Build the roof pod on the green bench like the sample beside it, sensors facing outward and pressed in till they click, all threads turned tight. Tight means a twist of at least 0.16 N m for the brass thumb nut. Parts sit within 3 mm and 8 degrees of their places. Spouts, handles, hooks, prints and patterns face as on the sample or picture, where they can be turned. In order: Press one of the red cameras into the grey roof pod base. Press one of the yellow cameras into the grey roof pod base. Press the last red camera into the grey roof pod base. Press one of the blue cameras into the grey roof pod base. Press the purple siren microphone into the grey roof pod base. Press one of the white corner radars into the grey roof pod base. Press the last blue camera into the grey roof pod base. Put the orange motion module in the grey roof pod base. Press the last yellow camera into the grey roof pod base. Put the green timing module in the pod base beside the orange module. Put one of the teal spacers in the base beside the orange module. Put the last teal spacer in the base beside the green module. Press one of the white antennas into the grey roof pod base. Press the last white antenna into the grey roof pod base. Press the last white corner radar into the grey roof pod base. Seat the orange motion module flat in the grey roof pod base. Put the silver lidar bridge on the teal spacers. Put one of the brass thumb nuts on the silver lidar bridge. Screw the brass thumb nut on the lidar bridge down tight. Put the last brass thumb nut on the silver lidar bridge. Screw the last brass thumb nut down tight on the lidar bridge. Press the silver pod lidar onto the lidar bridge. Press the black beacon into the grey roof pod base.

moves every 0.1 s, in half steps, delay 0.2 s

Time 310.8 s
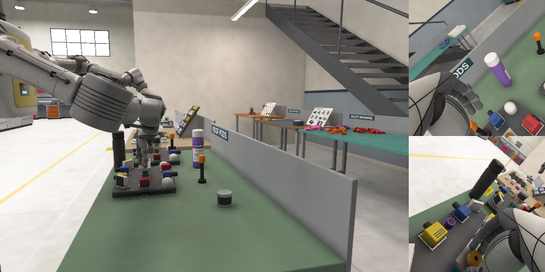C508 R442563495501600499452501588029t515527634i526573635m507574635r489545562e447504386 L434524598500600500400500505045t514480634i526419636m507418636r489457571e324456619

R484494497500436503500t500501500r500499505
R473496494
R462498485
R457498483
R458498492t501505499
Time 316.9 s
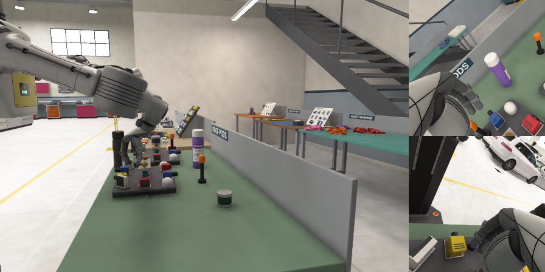C508 R432562496500600500412500547033t515527634i526576635m507576635r489544571e452498401 L434524598500600500400500505045t514480634i526419636m507418636r489457571e324456619

R542498519t499494501
R543500503t498490502
R532500485t498490502
R515498471
R494498462t500501500
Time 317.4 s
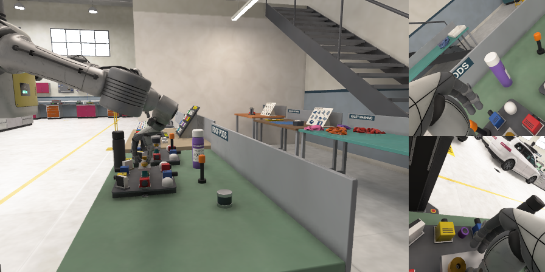C508 R441562501500600500412500547035t514524635i526576635m507576635r489544571e453498407 L434524598500600500400499505045t514480634i526419636m507418636r489457571e324456619

R475498462e498496463
R463498467e498496469
R456498477t501504499
R458500492t501507499
R469500507
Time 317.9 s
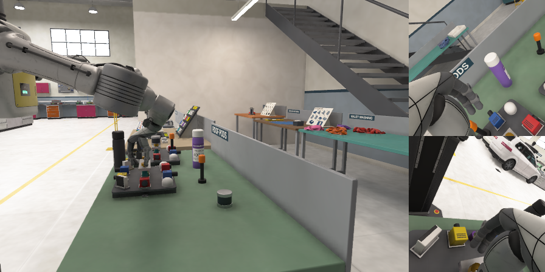C508 R437562493500600500412500547039t514521635i526576635m507576635r489544571e452497400 L434524598500600500400500505045t514480634i526419636m507418636r489457571e324455619

R487498523t500502499
R503498532t500499500
R520498534
R534498531
R543498517t499494501
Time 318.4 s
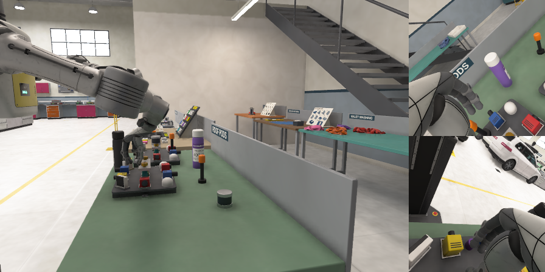C508 R433562499500600499412500547029t515531633i526576635m507576635r489544571e452498405 L434524598500600500400500505045t514480634i526419636m507418636r489457571e324456619

R543500503t498491501
R532500485t498490501
R515498471t499494501
R494496462t500500501
R475498462t500502500
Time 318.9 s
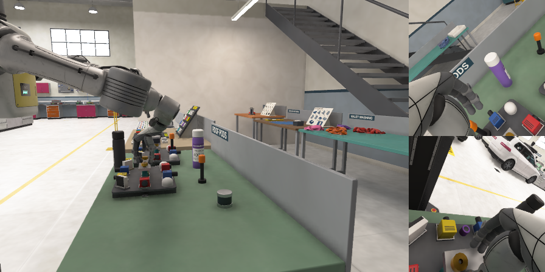C508 R442563500500600500412500547036t514524634i526576635m507576635r489544571e453498408 L434524598500600500400500505045t514480634i526419636m507418636r489457571e324456619

R463498467e497500470
R458500475t501505499e499496477
R460500491t501507499e498502493
R468498509t501507499
R487498523t500501500
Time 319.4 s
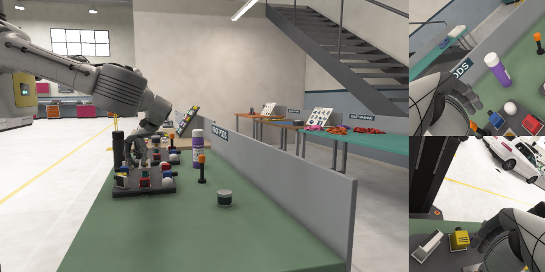C508 R434562493500600500412500547036t514524634i526576635m507576635r489544571e452497399 L434524598500600500400500505045t514480634i526419636m507418636r489457571e324456619

R503498532
R520498534t500498500
R534498531
R543498517t499494501
R543498503t498490502
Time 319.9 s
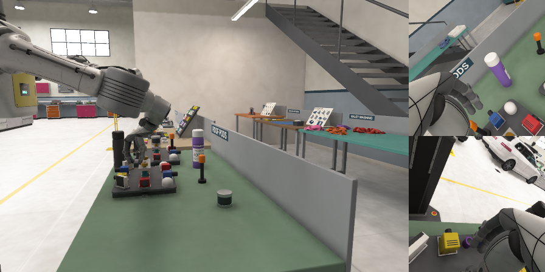C508 R435562501500600499412500547027t516533632i526576635m507576635r489544571e452498407 L434524598500600500400500505045t514480634i526419636m507418636r489457571e324456619

R532500485t498490502
R515500471
R494498462t500501500
R475498462
R464498468
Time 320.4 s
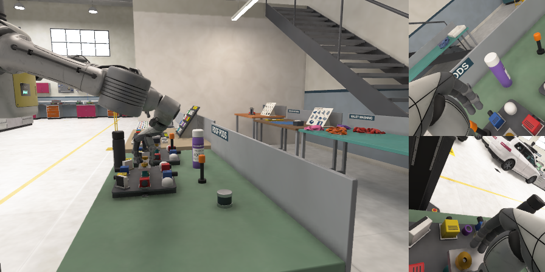C508 R441562497500600500412500547037t514523635i526576635m507576635r489544571e453498404 L434524598500600500400500505045t514480634i526419636m507418636r489457571e324456619

R456498477t501504499
R458498492t501506499e500500494
R469498507t501506499
R487498523t500502500
R503500532t500499500
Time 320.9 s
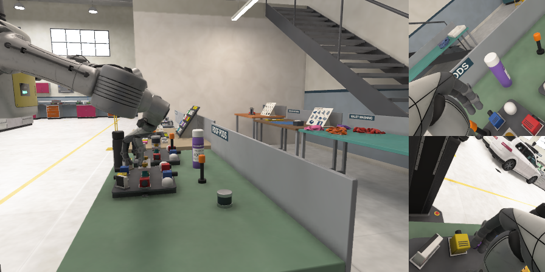C508 R432562494500600500412500547033t515526634i526576635m507576635r489544571e452498399 L434524598500600500400500505045t514480634i526419636m507418636r489457571e324456619

R520500534
R534498531
R543498517t499494501
R543498503t498491502
R532498485t498490502
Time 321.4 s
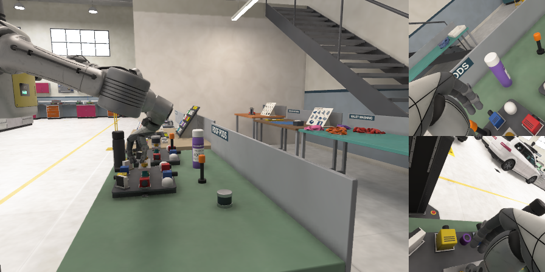C508 R436562502500600500412500547027t516533633i526576635m507576635r489544571e452498407 L434524598500600500400500505045t514480634i526419636m507418636r489457571e324456619

R515498471
R494498462t500501500
R479498463
R494500476
R514500494t501504499
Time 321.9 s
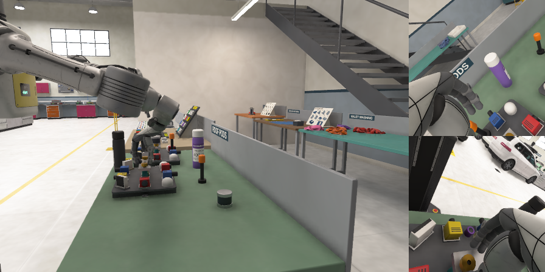C508 R441562496500600500412500547037t514523635i526576635m507576635r489544571e453498404 L434524598500600500400500505045t514480634i526419636m507418636r489457571e324456619

R516500501
Rt500501500
R500498497
hold
R496498496
R486498495
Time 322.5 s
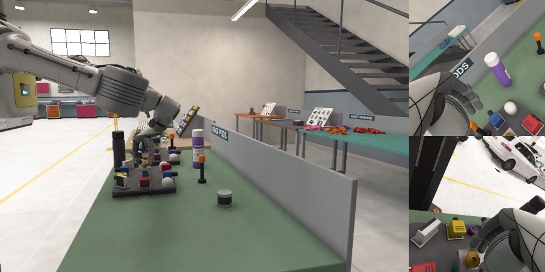C508 R442563495500600500412500547034t515526634i526576635m507576635r489544571e452497402 L434524598500600500400500505045t514480634i526419636m507418636r489457571e324456619

R474498493e500496494
R462498488
R457498483
R458498492
R468498509t501505499
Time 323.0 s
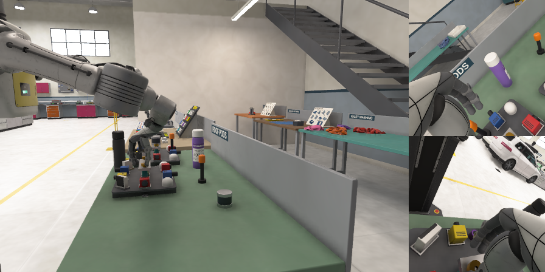C508 R437562493500600500412500547038t514522635i526576635m507576635r489544571e452497398 L434524598499600500400499505045t514480634i526419636m507418636r489457571e324455619

R486498525t500501499
R503498532
R522498533t500499500
R534500531
R542500519t499495501
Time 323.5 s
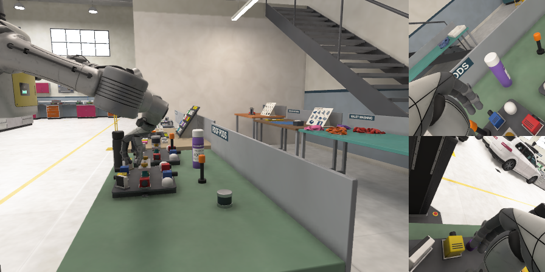C508 R432562498500600499412500547031t515529633i526576635m507576635r489544571e452498405 L434524598500600500400500505045t514480634i526419636m507418636r489457571e324455619

R543498503501500499500t498490502
R530498484t498490502
R513498471t499495501
R492498464t500501500
R475498462
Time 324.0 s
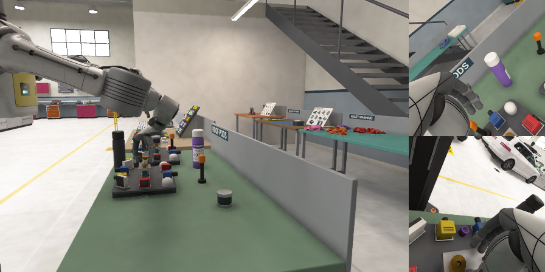C508 R441562501500600500412500547036t514524634i526576635m507576635r489544571e453498407 L434524598500600500400499505045t514480634i526419636m507418636r489457571e324456619

R466498467e498496469
R458500475t501505499
R458500492t501506499
R468500509t501506499
R487498523t500501500
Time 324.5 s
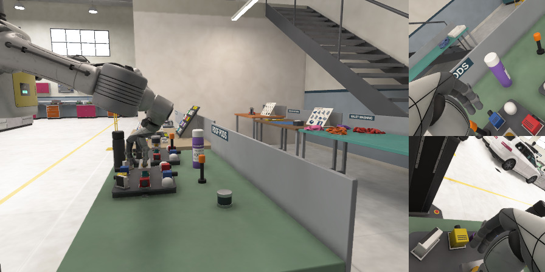C508 R435562493500600500412500547037t514522635i526576635m507576635r489544571e452497398 L434524598500600500400500505045t514480634i526419636m507418636r489457571e324455619

R503498532t500499500
R522498533
R534498531
R542498519t499495501
R543498503t498490502
